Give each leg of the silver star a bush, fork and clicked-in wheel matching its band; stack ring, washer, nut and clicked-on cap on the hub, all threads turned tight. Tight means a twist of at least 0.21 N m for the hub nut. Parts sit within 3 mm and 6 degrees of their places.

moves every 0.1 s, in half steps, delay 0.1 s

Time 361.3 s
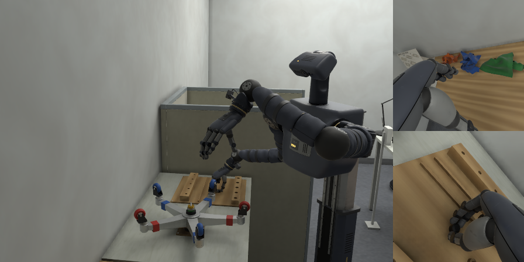C515 R532726764500600500401500487012t515532625i524558626m506560626r490540566l479539560e616659724 L518600551500600500590500544096t515512623i521394624m504394625r487393622l472396602e593580507

Rt502522491i498492496m499490496l501500497
Rt502517494i499493497m499491496r500500497l501500497
Rt502515495r500500497
Rr500500497l501500498
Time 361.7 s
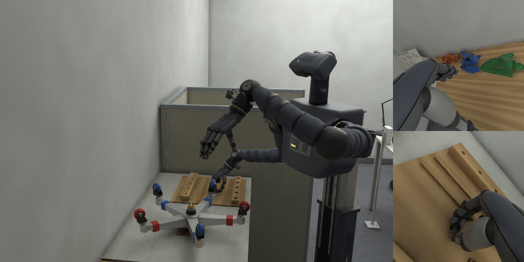C515 R532726764500600500401500487009t515536624i524559625m506561625r490540563l479539557e616659724 L518600551500600500590500544096t515512623i521394624m504394625r487393622l472396602e593580507

Ri498492497r500500497l500500498
R500498500
R500490500r500501497l500500498
R498478499
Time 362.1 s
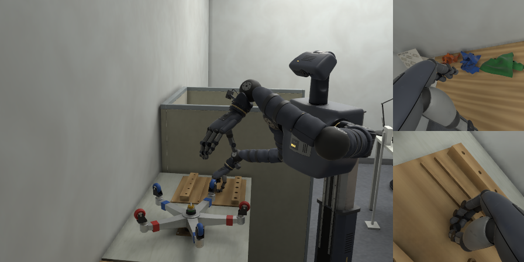C515 R532726764500600500401500487009t516535624i524558625m506560625r490540560l479539554e616659724 L518600551500600500590500544096t515512623i521394624m504394625r487393622l472396602e593580507

R494468493r500501498l500501498
R486464483e505498498
R468462464
R450458445t501515495r500501499l500501499
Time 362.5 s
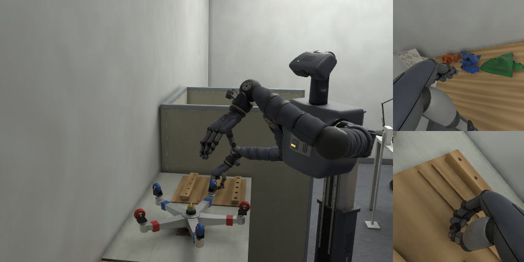C515 R530719761500600500401500487009t516535624i524558625m505560625r490541557l478540552e617658724 L518600551500600500590500544096t515512623i521394624m504394625r487393622l472396602e593579507

R437452426
R429448414
R427446408r499502499l500501499
R429446405e457520494
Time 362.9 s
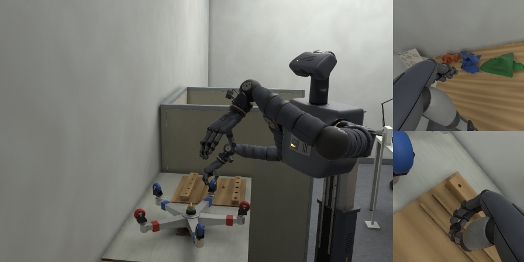C515 R516709745500600500401500487009t516535624i524558625m505560625r490542556l478541551e613660724 L518600551500600500590500544096t515512623i521394624m504394625r487393622l472396602e593580507

R434448398e452522490
R440448394e448522488
R448450391t501516494e446522484
R453452389t501519493i498491497m500490496
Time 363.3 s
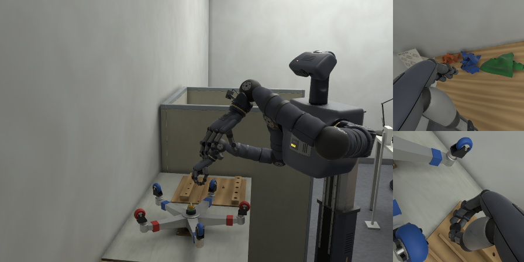C515 R502698723500600500401500487009t516535624i524558625m505560625r490543556l478542550e602665721 L518600551500600500590500544096t515512623i521394624m504394625r487393622l472396602e593580507

R462454384t501521492i498490496m500489495
R468456381t501522492i498489496m500488495
R476460378
R483464376
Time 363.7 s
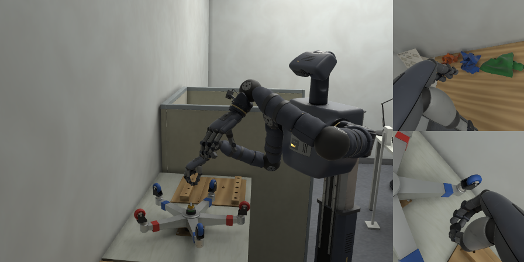C515 R496690702500600500401500487008t515536624i524558625m506560625r490543556l478542550e593668717 L518600551500600500590500544096t515512623i521394624m504394625r487393622l472396602e593580507

R491472373
R495480375
R499498385
R501514404
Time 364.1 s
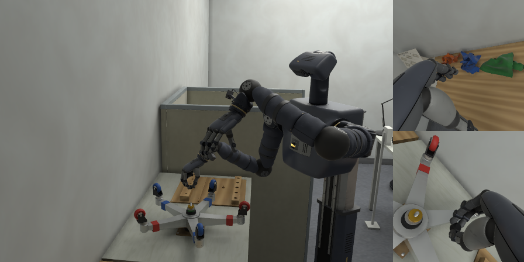C515 R493683672500600500401500487008t515536624i524558625m506560625r490543556l478542550e580674704 L518600551500600500590500544096t515512623i521394624m504394625r487393622l472396602e593580507

R502530437
R500534470
R500524491
R501508498
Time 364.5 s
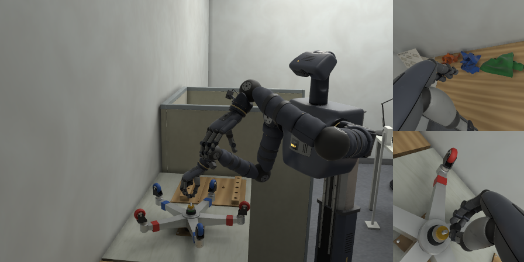C515 R493688661500600500401500487008t515536624i524558625m506560625r490543556l478542550e580676699 L518600551500600500590500544096t515512623i521394624m504394625r487393622l472396602e593580507

hold
hold
R504508502
R505518502
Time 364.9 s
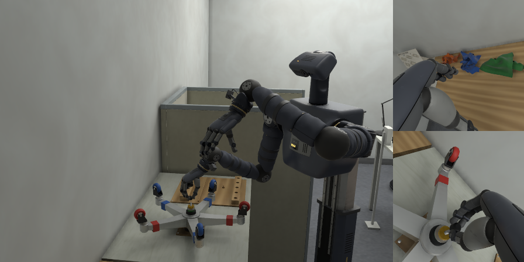C515 R493689660500600500401500487008t515536624i524558625m506560625r490543556l478542550e581676699 L518600551500600500590500544096t515512623i521394624m504394625r487393622l472396602e593580507

R505518502
R504514502
R500510500
R500510500
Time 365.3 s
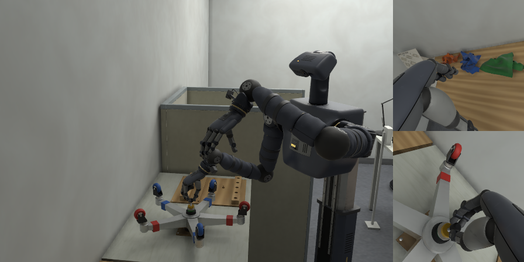C515 R494693661500600500401500487008t515536624i524558625m506560625r490543556l478542550e583676699 L518600551500600500590500544096t515512623i521394624m504394625r487393622l472396602e593580507

R500508500
R500508500
R500506500
R500504500
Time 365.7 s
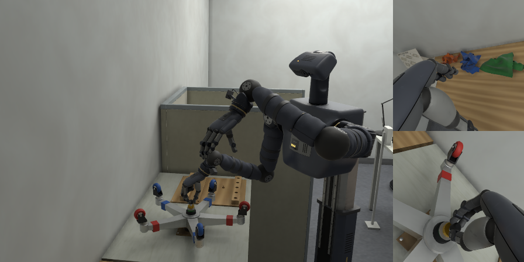C515 R494695661500600500401500487008t515536624i524558625m506560626r490543556l478542550e584676699 L518600551500600500590500544096t515512623i521394624m504394625r487393622l472396602e593580507

hold
hold
hold
Rt501511496i499494498m500493497
Rt500499500i500499500m500499500
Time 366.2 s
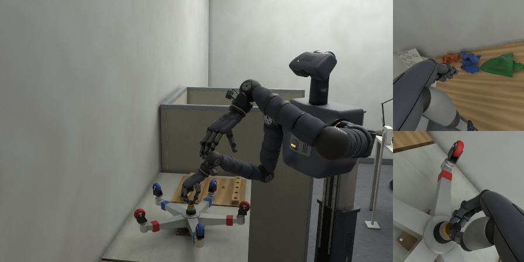C515 R494695661500600500401500487008t515536624i524558625m506560626r490543556l478542550e584676699 L518600551500600500590500544096t515512623i521394624m504394625r487393622l472396602e593580507

Rt500499500i500502500m500501500
Rt500498500i500503500m500503500
Rt500497500i500504500m500504500
Rt500497500i500504500m500504500
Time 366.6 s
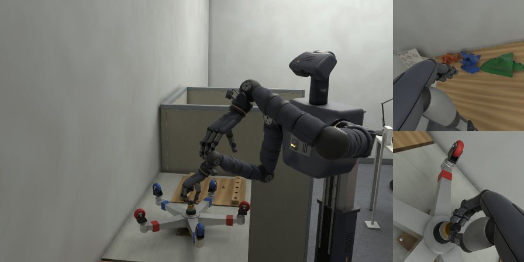C515 R494695661500600500401500487014t515533625i524561625m506563626r490543556l478542550e584676699 L518600551500600500590500544096t515512623i521394624m504394625r487393622l472396602e593580507

Rt500497500i500502500m500502500r500499502l500499501
Ri499501500m500499500r500498504l500499503
Rr501497505l501498506
Rr500499506l501499504
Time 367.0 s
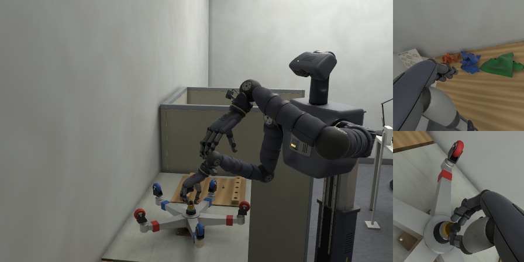C515 R494695661500600500401500487019t515530625i524563625m506565626r490541558l478541553e584676699 L518600551500600500590500544096t515512623i521394624m504394625r487393622l472396602e593580507

R500496500t500492500i500508500m500507499r500500504
R497484501t500490500i500511500m500510499r500500504l500500502
R497474501t500494500i500506500m500506500r500500502
R497470501t500490500i500510500m500510500r500500502
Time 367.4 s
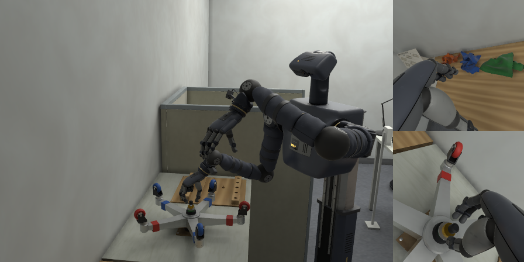C515 R494693661500600500401500487035t515522625i524572625m506572625r490540564l478540557e583676699 L518600551500600500590500544096t515512623i521394624m504394625r487393622l472396602e593580507

R499476502t500488500i500512500m500512500l501500502
R500488500r500500501
hold
Rl500499501
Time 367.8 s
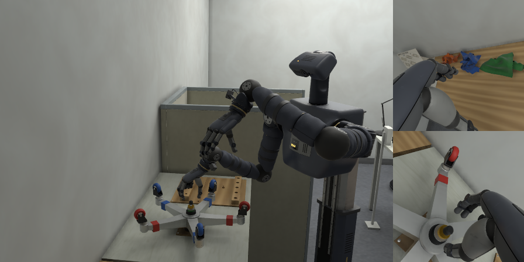C515 R494689661500600500401500487058t515511625i524584625m506584625r490541566l479540559e581676699 L518600551500600500590500544096t515512623i521394624m504394625r487393622l472396602e593580507

hold
Rt505502500i500504500m500501500
Rt531518499i501516498m500512502r500499507l501500501
Rt551542486i502540488m500536498r499507532l500500514
Rt548563468i503548477m499549490r494547553l492523540
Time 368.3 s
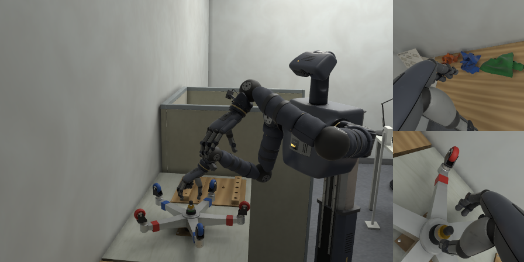C515 R494689661500600500401500487060t547527623i525604623m506600627r489539578l479538564e581676699 L518600551500600500590500544096t515512623i521394624m504394625r487393622l472396602e593580507

Rt517570455i502538476m498546482r494592532l481563537
Rt490555463m499528484r494590500l479577511
Rt484530479i500507492m499513490l488557488
Rt488512492i500503496m500509492l498522487
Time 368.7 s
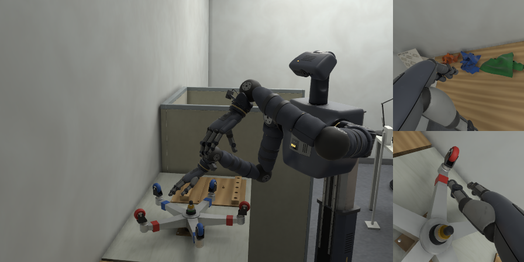C515 R494689661500600500401500487029t562600576i527642599m505647608r483636606l459614594e581676699 L518600551500600500590500544096t515512623i521394624m504394625r487393622l472396602e593580507

Rt494504499i500502498m500507493r499508492l502507493
R498502499500500504500r499506494l501504496
R497508497500500511500l500504495
R494520493497500521500t498500500
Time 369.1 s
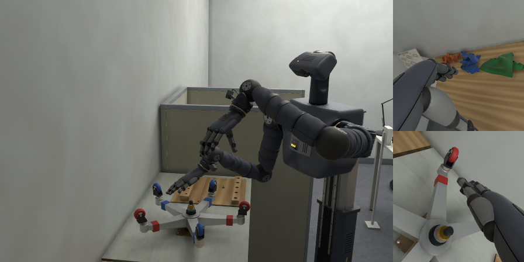C515 R493690660496600500401496487030t556604575i527644597m504654602r482644598l460622586e583676699 L518600551500600500590500544096t515512623i521394624m504394625r487393622l472396602e593580507

R491534490494500532500t500500499
R491548490495500540500t501500500
R492556488495500540500t501500500e574496496
R492558488496500538500e556494503
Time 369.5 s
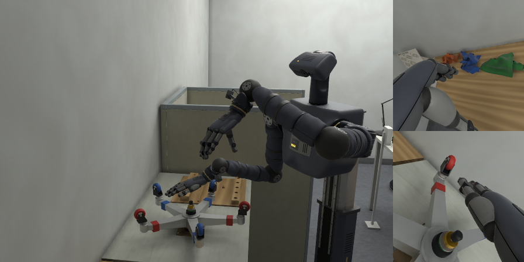C515 R490697658474597497404474488030t556604574i527644597m504654602r482645597l460622585e594676699 L518600551500600500590500544096t515512623i521394624m504394625r487393622l472396602e593580507

R491558490496500533500e540496498
R494552493496500524500e527498493
R496542494498500514500e513498495
R500530496499500508500e502500501
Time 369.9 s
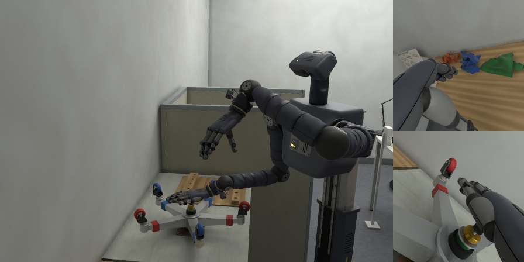C515 R488709656455589494412455489030t556604574i527644597m504654602r482645597l460622585e603675699 L518600551500600500590500544096t515512623i521394624m504394625r487393622l472396602e593580507

R499522497e498500504
R500520500e496500505
R499518502e494498504
R501522503e496500505
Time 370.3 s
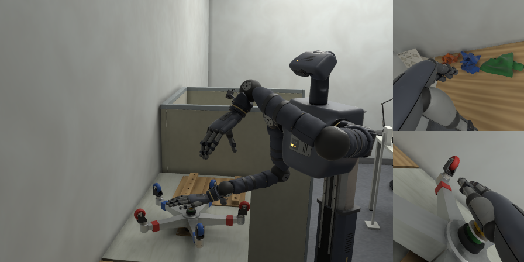C515 R488713656453588494413452489030t556604574i527644597m504654602r482645597l460622585e603675699 L518600551500600500590500544096t515512623i521394624m504394625r487393622l472396602e593580507

R501528503e497500501
R499534502e498502499
R501538503e500502496
R501542503
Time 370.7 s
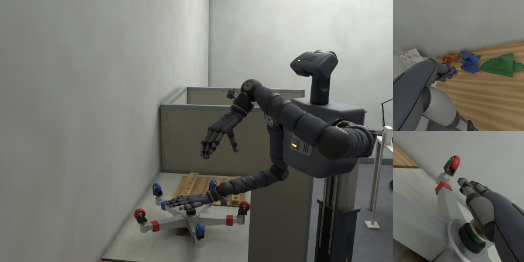C515 R488713656452588494413452488030t556604574i527644597m504654602r482645597l460622585e601675701 L519600551500600500590500544096t515512623i521394624m504394625r487393622l472396602e593579507

R501544503
hold
hold
R501538503
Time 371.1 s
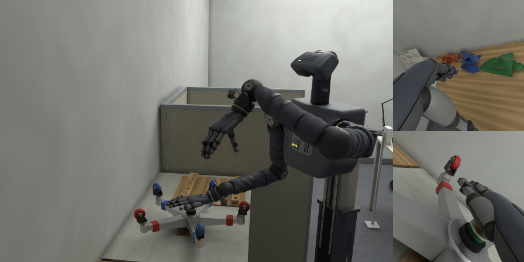C515 R488713656453588494413452488030t556604574i527644597m504654602r482645597l460622585e600674702 L519600551500600500590500544096t515512623i521394624m504394625r487393622l472396602e593580507

R499528502
R499514502
R499500502
R499482502498502499500
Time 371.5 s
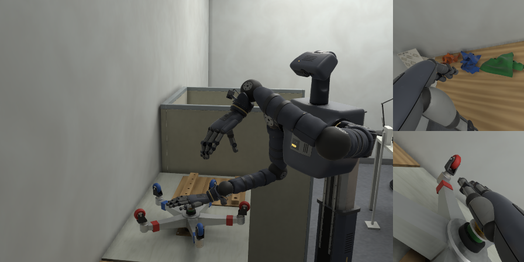C515 R488713656454589494412454488030t556604574i527644597m504654602r482645597l460622585e600674703 L518600551500600500590500544096t515512623i521394624m504394625r487393622l472396602e593580507

R499466502499500497500
R500452504501500492500
R506448507503500484500
R507444510502500475500e444478552
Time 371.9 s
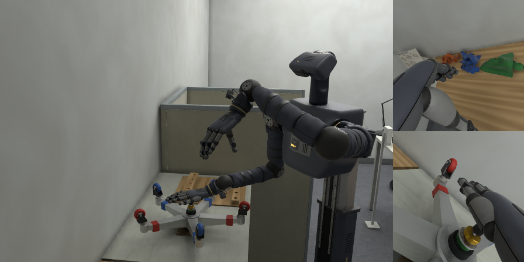C515 R489705657460592495409460488030t556604574i527644597m504654602r482645597l460622585e596672709 L518600551500600500590500544096t515512623i521394624m504394625r487393622l472396602e593579507

R509440510504500467500e428474549
R510442511505500460500
R510448511505500459500
R510458511506500463500
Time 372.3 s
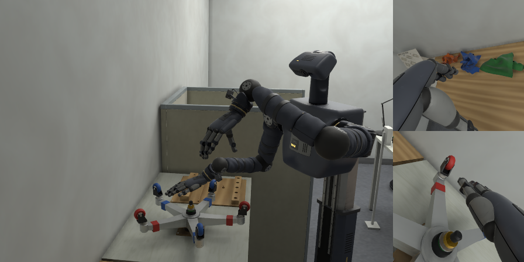C515 R491694659482598497402482488030t556604574i527644597m504654602r482645597l460622585e584668716 L518600551500600500590500544096t515512623i521394624m504394625r487393622l472396602e593579507

R509472509504498471500
R506486505502498481500
hold
hold
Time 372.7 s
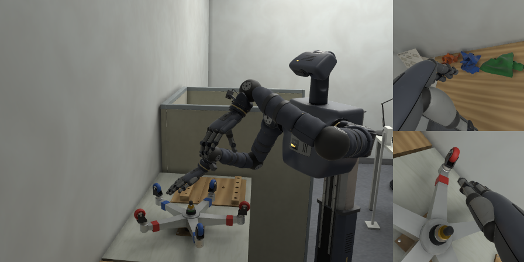C515 R494689661500600500401500487030t556604574i527644597m504654602r482645597l460622585e573666718 L518600551500600500590500544096t515512623i521394624m504394625r487393622l472396602e593579507

hold
hold
Rt510492504i499495505m500497503r500499502
Rt523467521i498484516m501487512r501480515l501492508
Rt514438538i498472522m501470519r504427519l506462520
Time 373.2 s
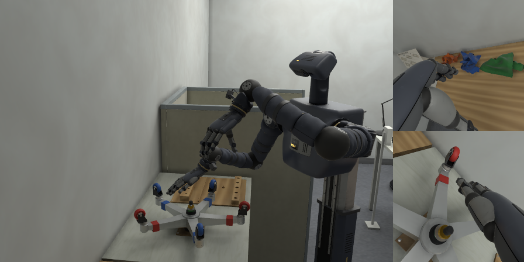C515 R494689661500600500401500487032t561600577i526641600m505652604r482644599l460622585e573666718 L518600551500600500590500544096t515512623i521394624m504394625r487393622l472396602e593579507

Rt479415545i498471520m502464519r507402484l515427503
Rt441415529i499478512m501468511r506426454l516429469
Rt446444511r503470452l505459458
Rt468472498m500492501r501495476l506490472
